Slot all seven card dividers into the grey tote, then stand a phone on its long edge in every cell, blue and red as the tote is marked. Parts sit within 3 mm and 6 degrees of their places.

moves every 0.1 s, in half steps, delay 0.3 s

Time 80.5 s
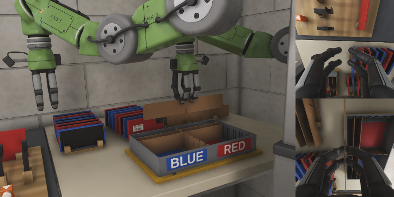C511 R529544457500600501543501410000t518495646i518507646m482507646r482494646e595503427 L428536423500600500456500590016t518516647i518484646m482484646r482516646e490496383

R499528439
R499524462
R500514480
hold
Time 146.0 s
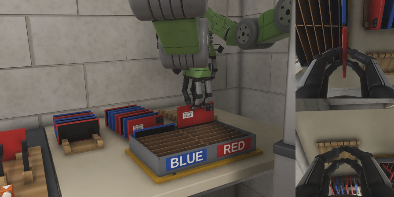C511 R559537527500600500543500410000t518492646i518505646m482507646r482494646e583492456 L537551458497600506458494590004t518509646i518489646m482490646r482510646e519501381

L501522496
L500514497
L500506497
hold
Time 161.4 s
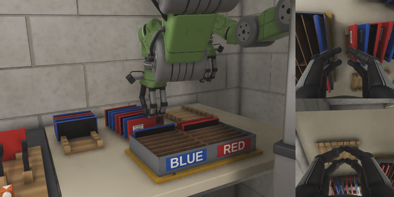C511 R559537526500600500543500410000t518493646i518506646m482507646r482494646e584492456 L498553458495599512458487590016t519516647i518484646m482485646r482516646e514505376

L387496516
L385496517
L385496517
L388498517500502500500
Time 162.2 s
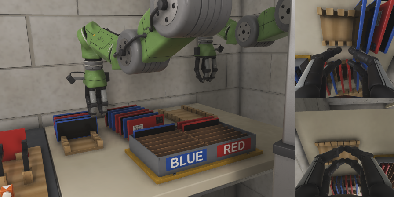C511 R559537526500600500543500410000t518493646i518506646m482507646r482494646e584492455 L447553466497599510459490590016t519516647i518484646m482484646r482516646e492501399

L478500503
hold
hold
hold
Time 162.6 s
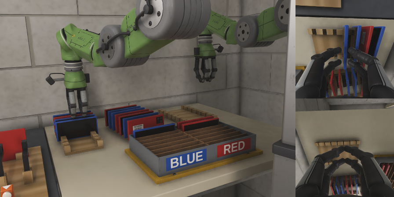C511 R559537526500600500543500410000t518493646i518506646m482507646r482494646e584492455 L434554468496599510459489590016t519516647i518484646m482484646r482516646e486498403

hold
hold
hold
L500510500
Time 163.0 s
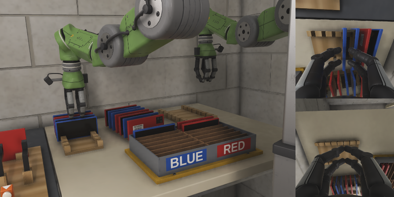C511 R559537526500600500543500410000t518493646i518506646m482507646r482494646e584492455 L434554468495599510459489590016t519516647i518484646m482484646r482516646e486499403

L502522501
L503526500
L501522498
L501516498
L501508498
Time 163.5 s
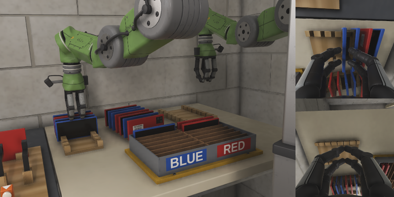C511 R559537526500600500543500410000t518493646i518506646m482507646r482494646e584492455 L434557469495599510459489590016t519516647i518484646m482484646r482516646e486500403

hold
hold
hold
Lt500495500i500505500m500504500r500496500
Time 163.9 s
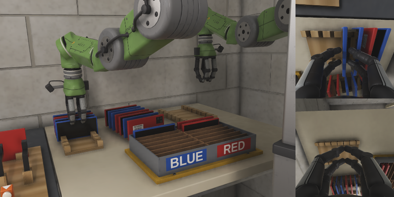C511 R559537526500600500543500410000t518493646i518506646m482507646r482494646e584492455 L434560469495599510459489590016t519516647i518484646m482484646r482516646e486501403

hold
Lt500495500
Lt500495500m500504500r500496500
L500500497t500500499i500500499
Lm500499500r500496500
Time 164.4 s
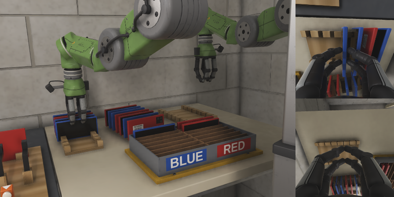C511 R559537526500600500543500410000t518493646i518506646m482507646r482494646e584492455 L434560469495599510459489590009t519512647i518487647m482486646r482513646e486501403

Lt500490496i500513495m500511495r500490495
Lt500482492i500524489m500523489r500478489
Lt500476488i500532482m500532482r500470482
L501498498t500478488i500532482
Lm500530483
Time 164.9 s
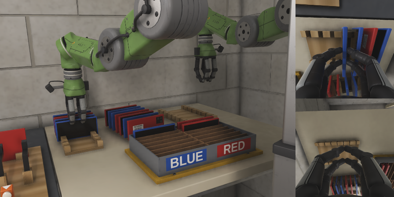C511 R559537526500600500543500410000t518493646i518506646m482507646r482494646e584492455 L434560469495599510459489590005t519509646i518488646m482488646r482510646e486501403

hold
L501490498501500498500
L501474498
L500448497
L501422498
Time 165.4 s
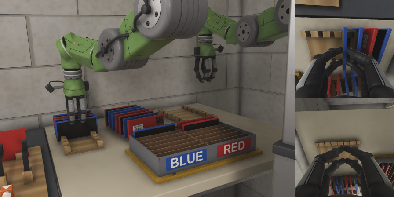C511 R559537526500600500543500410000t518493646i518506646m482507646r482494646e584492455 L434560469495599510459489590004t519509646i518489646m482489646r482509646e486501403

L516414492
L543426477
L571452464
L591476454
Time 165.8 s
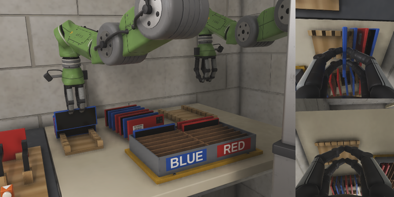C511 R559537526500600500543500410000t518493646i518506646m482507646r482494646e584492455 L435546469495599511459488590004t519509646i518489646m482489646r482509646e486496402

L599492450497500498500
L602498450
L602500450497500498500e555512442
L600502449495500496500e551510441
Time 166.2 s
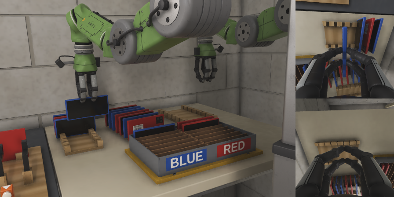C511 R559537526500600500543500410000t518493646i518506646m482507646r482494646e584492455 L452540460495599511458488590004t519509646i518489646m482489646r482509646e498498392

L600502449
L602500450497500498500
L602502450
L602502450497500498500
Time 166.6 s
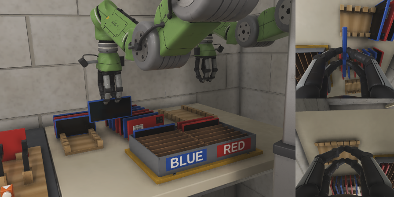C511 R559537526500600500543500410000t518493646i518506646m482507646r482494646e584492456 L470540452495599509458490590004t519509646i518489646m482489646r482509646e507500382

L595506452e519502439
Re499502502 L585508455e510508447
L569510463498498496500
L551508474
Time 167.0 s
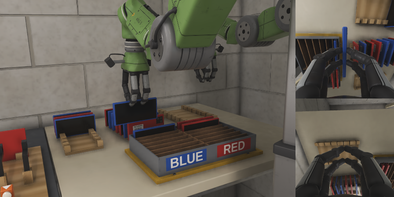C511 R559537526500600500543500410000t518493646i518506646m482507646r482494646e583492456 L493540441495600508458490590004t519509646i518489646m482489646r482509646e516500364

L531506483
L515502491
hold
hold
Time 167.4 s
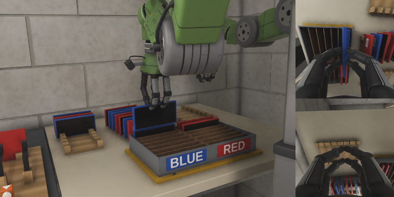C511 R559537526500600500543500410000t518493646i518506646m482507646r482494646e583492456 L504542435496600508457491590004t519509646i518489646m482489646r482509646e516500357

hold
Lt500478488m500529484r500472484
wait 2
L504510498499502502500
L504524498500504503500
L504538498
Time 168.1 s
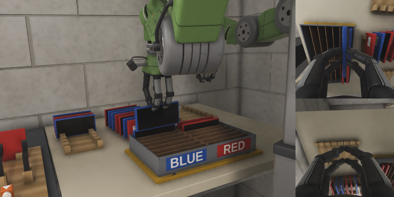C511 R559537526500600500543500410000t518493646i518506646m482507646r482494646e583492456 L505542435497600507457492590004t519509646i518489646m482489646r482509646e516500357

L501546498504500501500
L501550496506500502500
L502550494506500502500
L503542492508500503500
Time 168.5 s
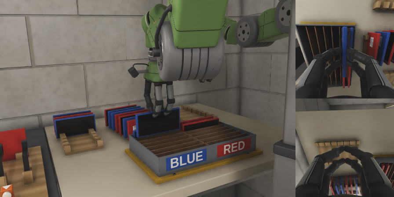C511 R559537526500600500543500410000t518493646i518506646m482507646r482494646e583492456 L505548435496600507458491591004t519509646i518489646m482489646r482509646e516502356

L503532492508500503500
L502522494
L501516496
hold
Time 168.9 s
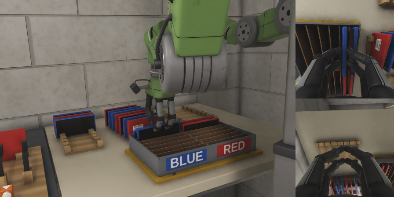C511 R559537526500600500543500410000t518493646i518506646m482507646r482494646e583492456 L506558435494599512459487590004t519509646i518489646m482489646r482509646e517507352

L501500498502500501500t500477487i500532481
hold
hold
L500500497t500483491i500525487m500522489r500479489
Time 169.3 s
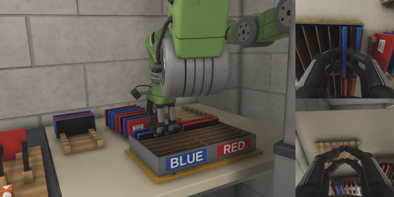C511 R559537526500600500543500410000t518493646i518506646m482507646r482494646e583492456 L506561434494599513459486590004t519509646i518489646m482489646r482510646e517508350

Lt500494497i500509496m500508497r500492497
L501500498t500501500i500499500m500499500r500501500
Ri500497498 Lt500501500i500499500m500499500r500501500
Lt500501500i500499500m500499500r500501500
Lt500502500i500498500m500498500r500502500
Lt500503500i500497500m500497500r500502500
Lr500502500
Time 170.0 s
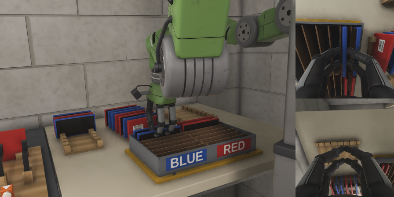C511 R559537526500600500543500410000t518493646i518506646m482507646r482494646e583492456 L506561434493599513459485590009t519511646i518487646m482487646r482512646e517508349

Lt500501500i500500499m500500499r500502500
Li500501500m500501500
Lm500501500
L501496498r500500499
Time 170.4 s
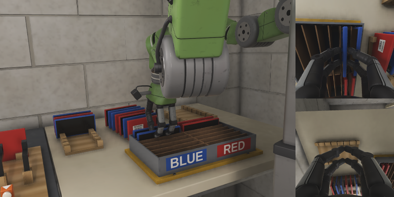C511 R559537526500600500543500410000t518493646i518506646m482507646r482494646e583492456 L506561434493599513459485590014t519514646i518484646m482485646r482514646e517508349

L500492500
L499488502
L498484503
L498472503
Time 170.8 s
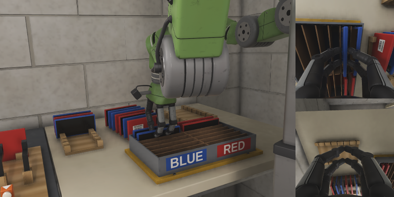C511 R559537526500600500543500410000t518493646i518506646m482507646r482494646e583492456 L506561434493599513459485590013t519514646i518485646m482486646r482514646e517508349

L495464504t500501500r500500501
L472474514i500499500m500499500r500501501
L445490528
L425496541498500499500t500501500
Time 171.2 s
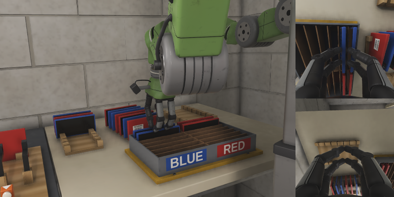C511 R559537526500600500543500410000t518493646i518506646m482507646r482494646e583492456 L505555436493599514459485590013t519514646i518485646m482486646r482514646e517507351

L415496548
L410496551r500501500
L409496549499500502500
L409494549
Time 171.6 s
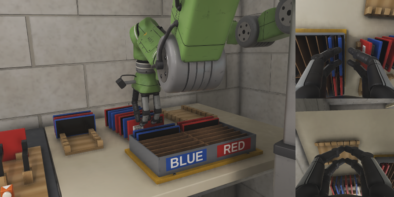C511 R559537526500600500543500410000t518493646i518506646m482507646r482494646e583492456 L491554443494599513459486590015t519515646i518484646m482485646r482515646e516508363

Ri500496499 L409494549
L409496549500500500500
L411496550
L410494551
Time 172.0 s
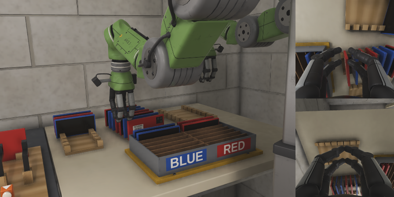C511 R559537526500600500543500410000t518493646i518506646m482507646r482494646e584492456 L474554453495599511459487590015t519516646i518484646m482485646r482516646e511508376

L411496550500500503500
L409498549
L412498548499500502500
L421500543
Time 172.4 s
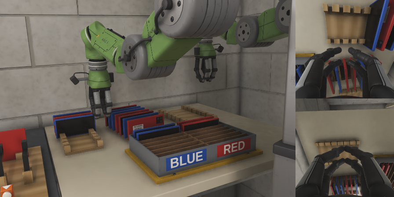C511 R559537526500600500543500410000t518493646i518505646m482507646r482494646e584492455 L452553465496599510459489590015t519516646i518484646m482485646r482516646e497504395

L432502539
L451502528
L467500520
L484500508
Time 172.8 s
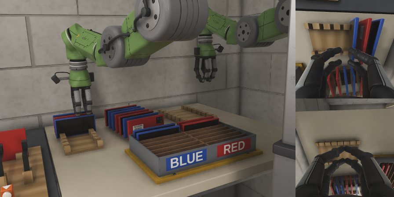C511 R559537526500600500543500410000t518493646i518505646m482507646r482494646e584492455 L435554474496600509459490591015t519516646i518484646m482485646r482516646e485498407

hold
hold
hold
L503500500
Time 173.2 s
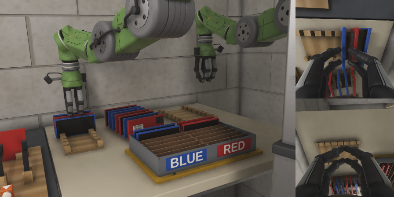C511 R559537526500600500543500410000t518493646i518505646m482507646r482494646e584492455 L430554477495599509459490591015t519516646i518484646m482485646r482516646e481496410

hold
hold
hold
hold
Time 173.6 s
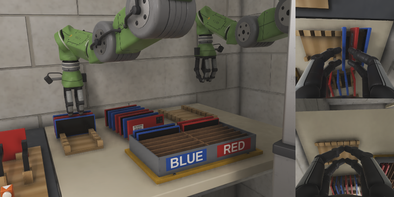C511 R559537526500600500543500410000t518493646i518505646m482507646r482494646e584492455 L431554477495599510459489590015t519516646i518484646m482485646r482516646e482496410

hold
L500508497
L498520496
L499524494
L501522496
L501514498
L501508498
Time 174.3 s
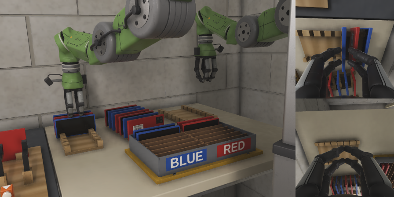C511 R559537526500600500543500410000t518493646i518505646m482507646r482494646e584492455 L430556477495599510459489590015t519516646i518484646m482485646r482516646e481497410

L501502498
hold
hold
Lt500498500i500502500m500502500r500498500
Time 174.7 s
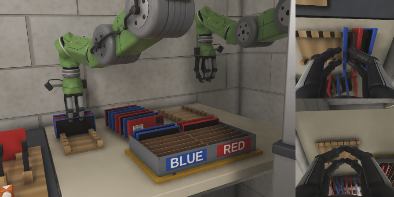C511 R559537526500600500543500410000t518493646i518505646m482507646r482494646e584492455 L430560476495599510459489590015t519516646i518484646m482485646r482516646e481498410

Lt500495500i500504500m500504500r500496500
Li500504500
Ri500497498 Lt500495500i500504500m500504500r500496500
Lt499500500i500505500m500499500r500496500
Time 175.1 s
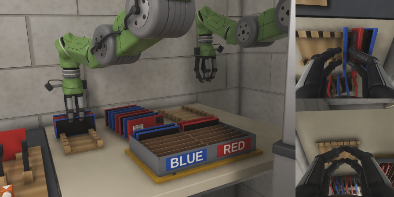C511 R559537526500600500543500410000t518493646i518505646m482507646r482494646e584492455 L430560476495599510459489590013t519514646i518485646m482486646r482515646e482498410

Lt500499500i500501500m500501500r500500501
L501500498501500498500t500491496i500512495m500512495r500489495
Rm500497499 Lt500482491i500523487m500524488r500477487
Lt500477487i500531481m500530482r500469481
Lt500478488i500530482m500529483r500471483
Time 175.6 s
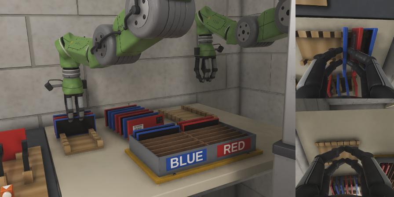C511 R559537526500600500543500410000t518493646i518506646m482507646r482494646e584492455 L430560476495599510459489590008t518512647i518488647m482487646r482512647e482498410

L501494498
L501480498
L500462497
L500434497
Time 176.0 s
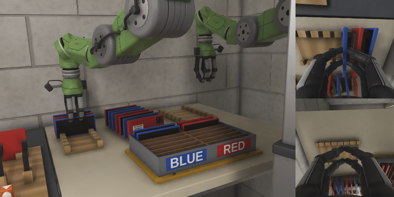C511 R559537526500600500543500410000t518493646i518506646m482507646r482494646e584492455 L430560476496599510459489590004t518510646i518489646m482490645r482510645e481498410

L505414494
L529418482
L557438463
L580466448
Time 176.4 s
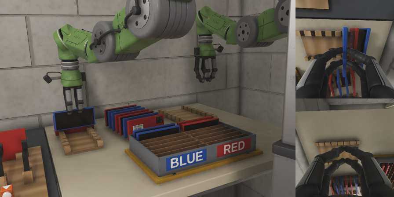C511 R559537526500600500543500410000t518493646i518506646m482507646r482494646e584492455 L430550476496599511459489590004t518510646i518489646m482490645r482510645e481496409

Rm500496498 L591486441
L596500438497500498500
Ri500496499 L593500438
L595500439
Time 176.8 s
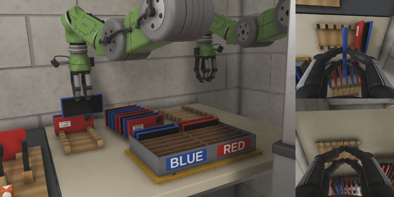C511 R559537526500600500543500410000t518493646i518506646m482507646r482494646e584492455 L445540467495599511459488590004t518510646i518489646m482490645r482510645e492497399

L595500439497500498500
L596502438495498496500
L596500438
L596500438
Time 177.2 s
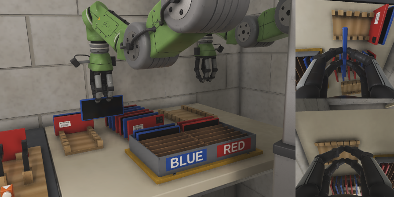C511 R559537526500600500543500410000t518493646i518506646m482507646r482494646e584492456 L465540455495599510459488590004t518510646i518489646m482490645r482510645e505500385

L595500437497500498500
Rm500497499 L595504437
L593506438497500498500
L587508443
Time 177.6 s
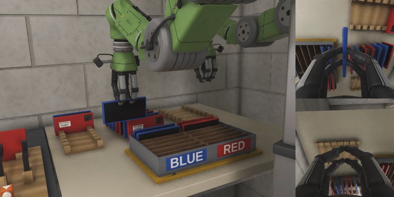C511 R559537526500600500543500410000t518493646i518506646m482507646r482494646e584492456 L485540443495599509458490590004t518510646i518489646m482490645r482510645e515499368

L576508450497500498500
L557508463
L539508472
L521506483
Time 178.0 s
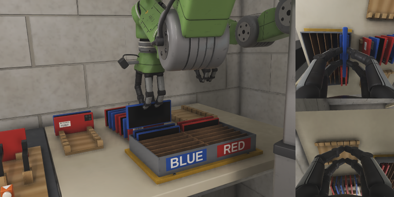C511 R559537526500600500543500410000t518493646i518506646m482507646r482494646e583492456 L502541432495600508458491590004t518510646i518489646m482490645r482510645e517498353

hold
L501498498
hold
hold
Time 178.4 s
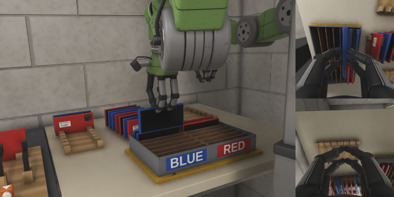C511 R559537526500600500543500410000t518493646i518506646m482507646r482494646e583492456 L508542428496600508458492590004t518510646i518489646m482490645r482510645e517498349

hold
hold
L503510500
L506524502501500498500
L504538501503500500500
